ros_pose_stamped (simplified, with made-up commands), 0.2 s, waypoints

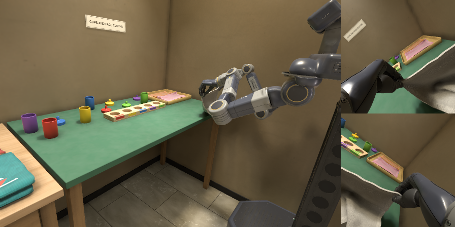R 594 -239 163, 32 4 -95, 95 0 32, 0, tips 17 39 126, 22 54 127, 3 49 126, -12 46 122, -28 49 110. L 592 -16 149, 38 -5 -92, -92 0 -38, 0, tips 15 -41 125, 23 -55 127, 4 -50 127, -12 -47 122, -28 -49 109. Base. Camera 18 1061 417, 58 -75 -33, -77 -63 7
right_pose: {position: {x: 0.5936, y: -0.2390, z: 0.1627}, orientation: {x: 0.695, y: 0.700, z: 0.131, w: 0.100}}
right_gripper: {position: 0.0000}
right_thumb: {thumb_x: 0.0166, thumb_y: 0.0387, thumb_z: 0.1255}
right_index: {index_x: 0.0217, index_y: 0.0543, index_z: 0.1267}
right_middle: {middle_x: 0.0034, middle_y: 0.0492, middle_z: 0.1264}
right_ring: {ring_x: -0.0122, ring_y: 0.0464, ring_z: 0.1216}
right_little: {little_x: -0.0280, little_y: 0.0492, little_z: 0.1095}
left_pose: {position: {x: 0.5917, y: -0.0156, z: 0.1494}, orientation: {x: -0.691, y: 0.695, z: -0.155, w: 0.122}}
left_gripper: {position: 0.0000}
left_thumb: {thumb_x: 0.0147, thumb_y: -0.0414, thumb_z: 0.1255}
left_index: {index_x: 0.0226, index_y: -0.0546, index_z: 0.1268}
left_middle: {middle_x: 0.0039, middle_y: -0.0500, middle_z: 0.1271}
left_ring: {ring_x: -0.0120, ring_y: -0.0470, ring_z: 0.1218}
left_little: {little_x: -0.0280, little_y: -0.0488, little_z: 0.1088}
base: {forward: 0.0000, left: 0.0000, turn_left: 0.000}

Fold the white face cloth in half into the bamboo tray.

right_pose: {position: {x: 0.5874, y: -0.2397, z: 0.1702}, orientation: {x: 0.692, y: 0.697, z: 0.147, w: 0.117}}
right_thumb: {thumb_x: 0.0159, thumb_y: 0.0552, thumb_z: 0.1201}
right_index: {index_x: 0.0205, index_y: 0.0442, index_z: 0.1235}
right_middle: {middle_x: 0.0040, middle_y: 0.0443, middle_z: 0.1238}
right_little: {little_x: -0.0279, little_y: 0.0492, little_z: 0.1095}
left_pose: {position: {x: 0.5860, y: -0.0165, z: 0.1637}, orientation: {x: -0.689, y: 0.694, z: -0.161, w: 0.134}}
left_thumb: {thumb_x: 0.0167, thumb_y: -0.0589, thumb_z: 0.1190}
left_index: {index_x: 0.0205, index_y: -0.0423, index_z: 0.1220}
left_middle: {middle_x: 0.0047, middle_y: -0.0426, middle_z: 0.1230}
left_little: {little_x: -0.0279, little_y: -0.0487, little_z: 0.1088}
base: {forward: -0.0006, left: 0.0000, turn_left: 0.000}
